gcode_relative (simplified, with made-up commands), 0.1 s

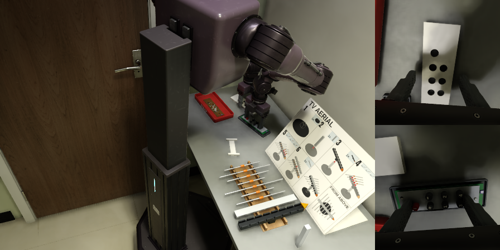R 395 -8 30, 0 0 -100, -4 -100 0, 85. L 479 121 28, 0 0 -100, 100 -4 0, 72. Base. Camera -591 -681 1025, 48 56 -67, 78 -63 3

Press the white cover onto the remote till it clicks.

T1 G91 G1 X0.0 Y0.0 Z0.0 A0.0 B0.0 C0.0 S82.0
T2 G91 G1 X-0.2 Y0.5 Z-4.0
